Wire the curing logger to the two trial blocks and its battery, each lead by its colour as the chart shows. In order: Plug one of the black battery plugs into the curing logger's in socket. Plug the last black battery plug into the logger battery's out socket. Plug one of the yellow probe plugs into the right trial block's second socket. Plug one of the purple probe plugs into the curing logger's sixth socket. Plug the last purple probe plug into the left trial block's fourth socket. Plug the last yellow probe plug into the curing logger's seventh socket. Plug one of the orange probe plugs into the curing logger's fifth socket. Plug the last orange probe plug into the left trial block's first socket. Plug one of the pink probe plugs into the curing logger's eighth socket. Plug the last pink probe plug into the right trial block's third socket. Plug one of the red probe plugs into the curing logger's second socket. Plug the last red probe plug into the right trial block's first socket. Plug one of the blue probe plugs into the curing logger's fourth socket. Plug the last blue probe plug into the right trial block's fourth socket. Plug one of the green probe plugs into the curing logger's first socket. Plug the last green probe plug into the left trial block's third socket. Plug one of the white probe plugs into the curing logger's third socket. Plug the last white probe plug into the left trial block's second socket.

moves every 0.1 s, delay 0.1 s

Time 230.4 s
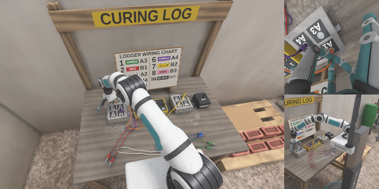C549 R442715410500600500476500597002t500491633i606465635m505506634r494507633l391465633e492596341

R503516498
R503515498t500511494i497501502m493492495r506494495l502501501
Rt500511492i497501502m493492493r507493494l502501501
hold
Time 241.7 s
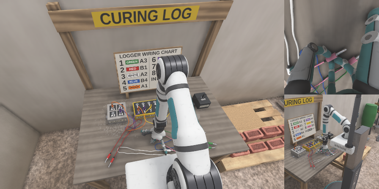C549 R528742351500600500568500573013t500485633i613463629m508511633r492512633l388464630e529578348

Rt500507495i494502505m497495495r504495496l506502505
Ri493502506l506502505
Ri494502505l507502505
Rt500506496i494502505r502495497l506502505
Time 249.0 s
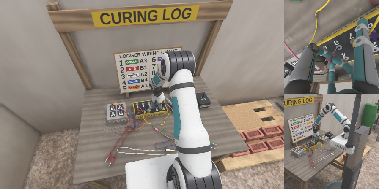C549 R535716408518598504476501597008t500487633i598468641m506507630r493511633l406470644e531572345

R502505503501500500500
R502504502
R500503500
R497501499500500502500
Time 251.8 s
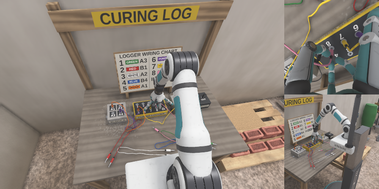C549 R531715409501600500476500597021t500481633i613463629m511515633r489515633l387463629e536573346

Ri498501501r503496500
Rt500505500m497496500r503496500
Rt500505500i501500500m497496500r504495499
Rt500505500m497496500
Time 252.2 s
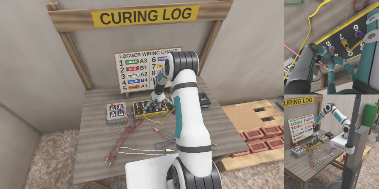C549 R531715409501600500476500597012t500486633i612464629m508511633r492511633l387463629e536572346

Rt500505500m497496500r503496500
Rt500501500m496496500r501499500
Rt500499500m495495501r501500499
Rm495494500
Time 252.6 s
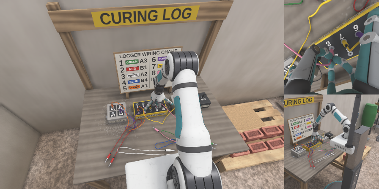C549 R531715409501600500476500597004t500491633i613463629m506508634r493508634l387463629e536572346

Rt500505497m498497496r503496497l501501501
Rt500511492i498501502m495494491r507492493l504502503
Rt500514489i494502505m493492488r509489490l506502505
Rt500511491i492502507m494493491r507491492l506502505
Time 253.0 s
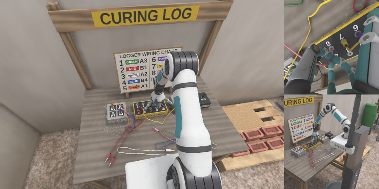C549 R531715409501600500476500597002t500490633i612464630m505505634r494508633l389464631e536572346

Rt500511491i492502506l506502505
R501503499i495502504m494492491l506502505
R501507499l506502504
R501510499t500512490i496502503m493491490r508489490l506502504
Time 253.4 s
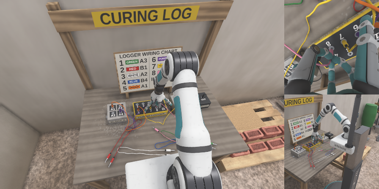C549 R531716409501600500476500597002t500491633i602466638m505506634r494509633l396466637e536573346

R501511499t500514488i498501501m492490488r508488489l506502504
R501513499t500515487m491489487r509487488l507502504
R502514499i498501501l507502504
R502513499i496502503l506502503
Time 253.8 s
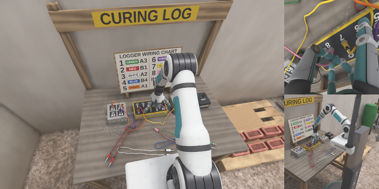C549 R531719410501600500476500597002t500491633i599468640m505506633r494509633l403469641e536575348

R502513498i495502503m491489488l505502502
R502513498
hold
Ri498501501l501500501
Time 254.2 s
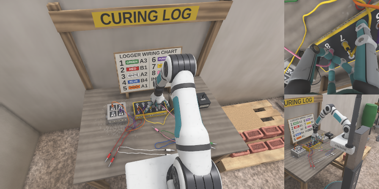C549 R531720411501600501476499597003t500490632i594470643m505506632r494509632l411471645e535576349

R502513498
R502512498t500515489i498501501
R502508498t500510492i503499498m494494492r506492493l494498497
R502503499t500499497i512496492m500502497r499500497l487496492
R502499499t500492500i514495490m505509500r495506500l482495489
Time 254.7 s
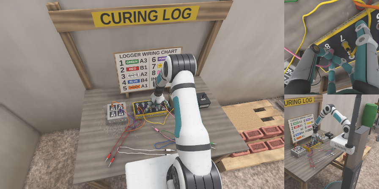C549 R531720410501600500476500597003t500490632i595469643m506506632r494509632l408470644e535576349

R502493499t500490501i514495490m506510501r494507501l485495489
R501480498t500491502i510497492m505508502l488496491
R501468498t500498501m501502501r499502501l495498495
R501457498t500498500i503499497m502503500r498502500l496499496
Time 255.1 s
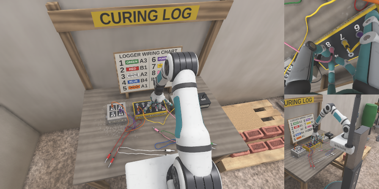C549 R531715409501600500476500597022t500480632i610464631m511515632r489515632l391465633e536573346

R501452495500502501500t500495500i503499497m504505500r497505500l496499496
R500463478500509501500t500491500m505507500r495507500
R500481459499518500500t500493500i501500499l496499496
R500499448499526500500
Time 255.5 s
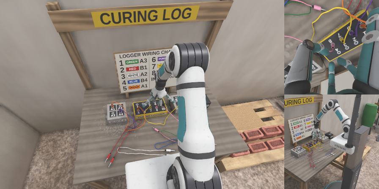C549 R531699403500600500486500599035t500474633i613463629m515520632r486520632l391465632e536560337

R501510445500530500500
R501515444500532500500m501501500
R501516445500533500500t500503500m499499500r501499500
R501523449499532500500t500506500m497496500r503496500
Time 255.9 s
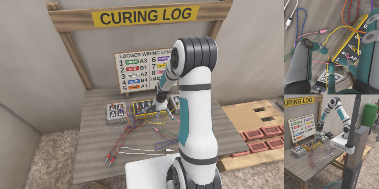C549 R531703379500600501531499595040t500472632i613464629m516522633r484522632l391465633e536552329

R500531456499529500500
R500540472500523500500t500504500m497496500r503496500
R501542488500515500500t500503498i499500501m498497498r502497498l497499497
R501528497500508501500t500500501i500500501m499499500r500499500l496498496
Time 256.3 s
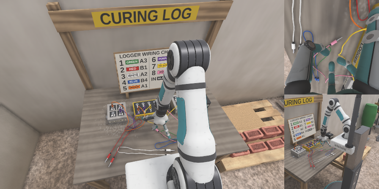C549 R530718364501600500565500576028t500478632i613464629m513518633r487518632l391465633e534556334

R501511499t500501499i499500501m499498499r501498499l497499497
Rt500505497i495501504m497495497r503495497l499500499
R501499499500500500500t500501500i499500500m500499500r501500500l497499497
R501499500t500499502i504499496m501501502r499501502
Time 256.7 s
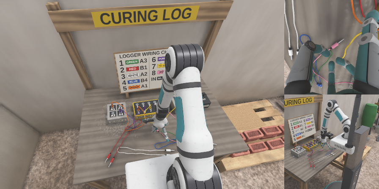C549 R530723364500600500568500573021t500481630i608465633m511515631r489515630l392465633e534562338

Ri502499498l496499496
Ri502499498m501502501r499501501l496499496
Ri502499498l497499498
R501506501500499500500i505499495l498499498
R500519505500497500500l497499497
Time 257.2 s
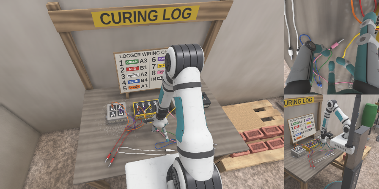C549 R530723364500600500569500573026t500479633i607465634m512517633r488517633l390465632e534562338

R500528507500496500500i504499496
R500530507500496500500
R500526505i506498494
R500521502
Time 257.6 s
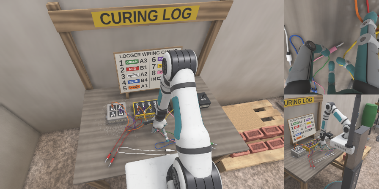C549 R530734367500600499565500576026t500479633i608465633m513517633r488517632l388464630e533571345

R500516500i504499496
R501511499i504499496
R501506499i504498496
R501503499
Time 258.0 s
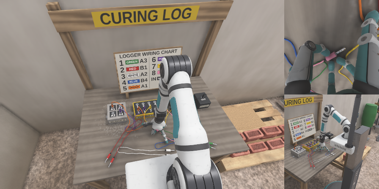C549 R530741367500600500564500576026t500479633i610465632m513517633r488517632l387464629e532579349

R501502499i504498495
hold
hold
Ri504499496
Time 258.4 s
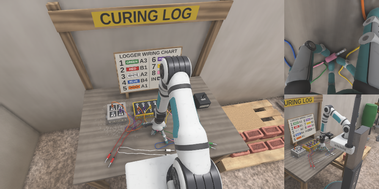C549 R530742367500600500564500576026t500479633i612464630m513517633r488517632l387464629e532580349

Rt500504500i501500498m498497500r502497500
Rt500505500m497496500r503496500
Rt500505500
Rt500505500i502499498m497496500r503496500
Rt500505500m497496500r503496500
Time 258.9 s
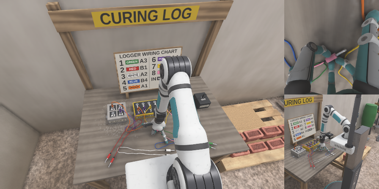C549 R530742367500600500564500576018t500484633i610464632m510514633r490513633l387464629e532580349

Rt500499500m499498500r501500500
Rt500503498i501499499m498497498r502497498l501500501
Rt500507496i498500502m497495496r504495496l505501504
Rt500509494i494502505m496494495r504494495l506502505
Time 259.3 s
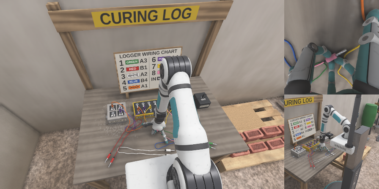C549 R530742368500600500565500576014t500485633i611464631m509512633r491512633l387464629e532579349

Rt500508495i492503506l506502505
Ri494502505l506502505
Ri494502505l506502505
Ri494502505l506502505
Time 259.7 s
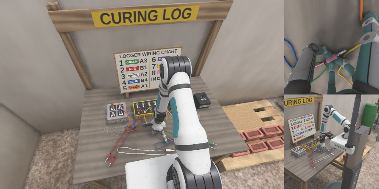C549 R530742367500600500564500576012t500487633i607465634m508512632r492512632l392465633e532579349

hold
hold
R501488500
R501472500501499500500i494502505l506502505
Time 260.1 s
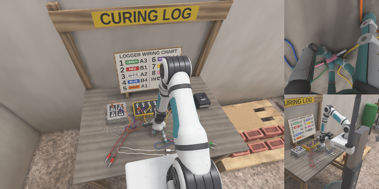C549 R530742367500600499565500576012t500487633i607466635m508512632r492512632l393466634e532579349

R501457499501496500500i494501504l506502504
R503448500500494500500
R514446505499491500500i499500501
R529452511500488499500l504501502
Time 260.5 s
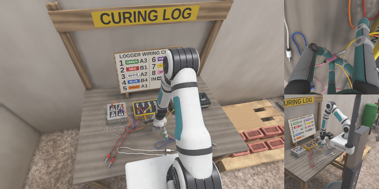C549 R530729367500600500561500579012t500487633i599468641m508512632r492512632l400468640e534565340

R544469517500485498500l505501503
R555486521500484496500
R559496524501483492500l504501502
R560498524501482489500
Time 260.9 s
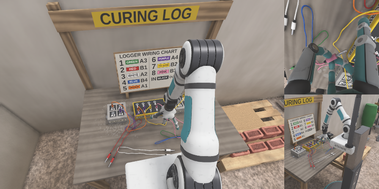C549 R548712375503600501542498591012t500487633i599468640m508512632r492512632l405469643e544555334

R559499523501482487500
R559499524501482485500l502501501
R558499524501482484500
R558499524500482484500
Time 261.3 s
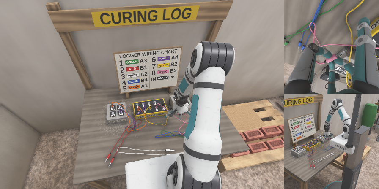C549 R574711385520598505515492599012t500487633i600467640m508512632r492512632l408470644e553559336

R558499524499484484500
R559499525498485484500
R558500526498487485500
R555501527498489487500
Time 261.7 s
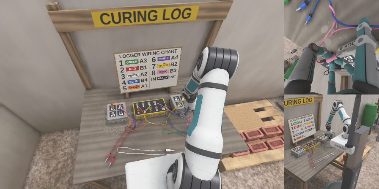C549 R600711395539591510489494599012t500487633i600468640m508512632r492512632l409471645e561566339

R541507530499491490500
R525513533499494494500
R509518529
R498520522501499498500
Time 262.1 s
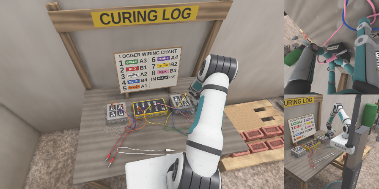C549 R619713408550586513475500597012t500487633i600468640m508512632r492512632l409471645e567577344

R493519511
R493516503501500500500
R493507499500500502500
R491498497499500505500
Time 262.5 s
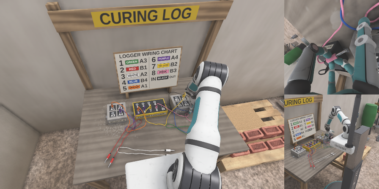C549 R618721414551585513475500597012t500487633i600467640m508512632r492512632l409471645e567586348

R491493496498500509500
R493491496497500512500
R493491497496500514500
R492491498496500516500
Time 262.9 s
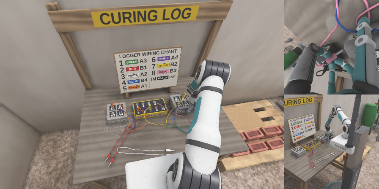C549 R614721413543590511475500597012t500487633i600467640m507512632r493512632l409471645e568583347

R492493497496500516500
R492494497496500515500
R493495498497500513500
R495495498497500510500
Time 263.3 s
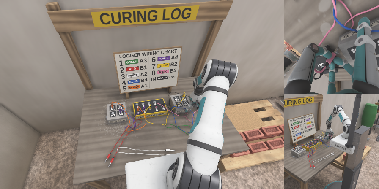C549 R610718412519598505475500597011t500487633i600467640m507511631r493512632l409471645e572581345

R497487498498500506500
R498477499500500502500
R496467500501500499500
R488463500501500498500t500505497m499499500r502496498l502500500
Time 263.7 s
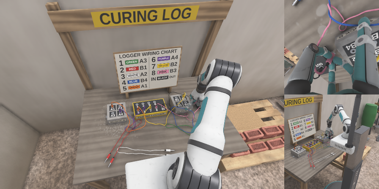C549 R608714412510600502475500597009t500487633i600468640m507509630r492512632l409471645e573579343

R471473502501501497500
R455488504500501496500t500505496
R450499505500501495500
R455506504501501496500
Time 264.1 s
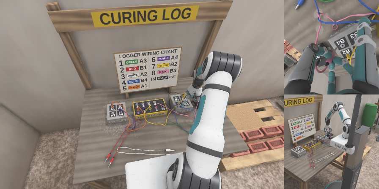C549 R597702414514599504476500597010t500487633i600468640m507509631r492512633l412471645e565570341

R471515501501500498500
R488519500
R497514499500500500500
R500506499
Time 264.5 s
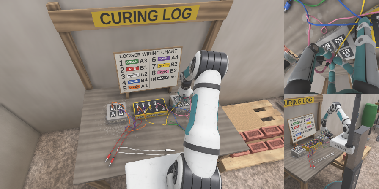C549 R584707415518598504476500597010t500488633i600468640m507509631r492512633l411471645e558571344

R500501499
hold
hold
hold
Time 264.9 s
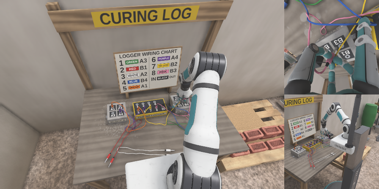C549 R584709415518598504476500597010t500488633i600468640m507509631r492512633l411471645e558573344

hold
hold
R499499499
hold
hold
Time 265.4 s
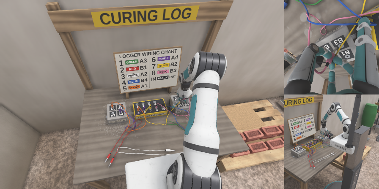C549 R584709415518598504476500597010t500488633i600468640m507509631r492512633l411471645e558573344

hold
R506493501
R510487503
R505483503
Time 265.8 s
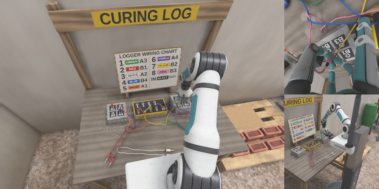C549 R585707416518598504476500597010t500488633i600468640m507509631r492512633l411471645e558572344

R496484503
R488489506
R484496509
R486503507
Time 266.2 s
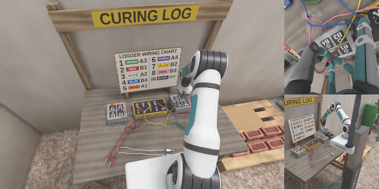C549 R583702418518598504476500597010t500488633i600468640m507509631r492512633l411471645e557570343

R490508504
R495513500
R499516498
R502515495
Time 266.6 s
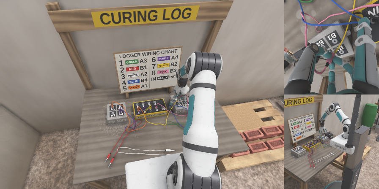C549 R579707420518598504476501597010t500488633i600468640m507509631r492512633l411471645e555573345

R502513493
R502511492
R501508493
R501506497
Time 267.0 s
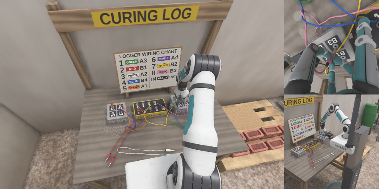C549 R580713418518598504476500597010t500488633i600467640m507509631r492512633l411471645e556576347

R502506500
R502506502
R501505502
R499502501
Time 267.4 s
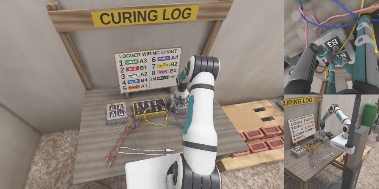C549 R580715418518598504476500597010t500488633i600467640m507509631r492512633l411471645e556578348

R497501499500500501500
R495502497500500503500t500506496m498497498r503494496
R493502497499500504500t500507495
R493502498499500504500m497497497r504493495
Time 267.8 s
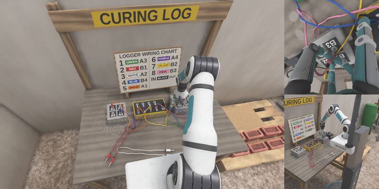C549 R579716418516599504476500597009t500488632i600467640m507509631r492512633l411471645e556579348

R495503498500500503500
R498502498500500502500
hold
hold
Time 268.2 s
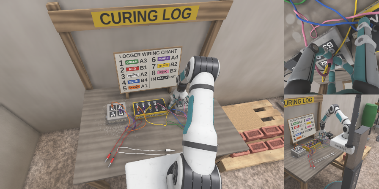C549 R577717418512599503476500597009t500488632i600467640m506508630r493512632l411471645e557579348

R500503499500500502500t500508494m497497497r504492495l499500500
R500505499499500504500t500513490m495493494r507489491l498500499
R500506499499500504500t500514489m494492493r508488490l499500500
R500506500499500504500l499500500
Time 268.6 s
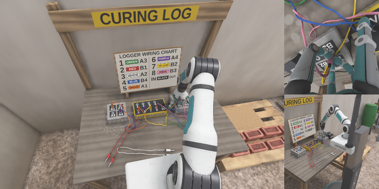C549 R577718418508600502476500597009t500488632i600467640m506508630r493512632l410471644e557580349

R501503500499500503500t500509492i503499497m496496496r505491493l494498497
R501499499500500502500t500501497i509497493m501502500r500498498l487496492
R501492499500500503500t500495500i511497491m504506502r497502500l483494489
R502485499500500503500t500494501i509497492m505508503r496503501l484495489
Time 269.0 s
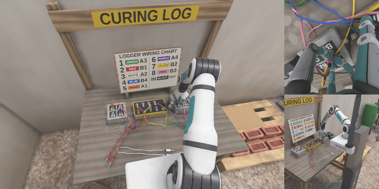C549 R577719418505600501476500597009t500487632i602466638m507508630r493512632l405469642e559582349

R502481499500500503500t500494501i506498494r496503501l489496491
R500483498499500503500t500497500i506499495m502503501r498502500
R500489499t500499500i503499497
Ri503499497l496499496
